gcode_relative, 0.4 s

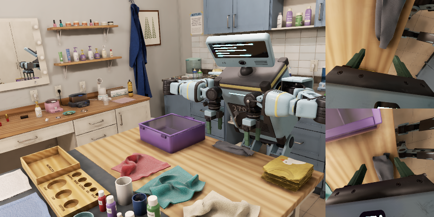R 339 -60 94, 0 0 -100, -100 1 0, 80. L 337 174 92, 1 0 -100, -100 2 -1, 80. Base. Camera 1397 817 619, -60 -75 -27, -77 64 -7

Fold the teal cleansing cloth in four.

T1 G91 G1 X0.0 Y0.2 Z0.7
M100 (base) 5.0 1.6 0.0
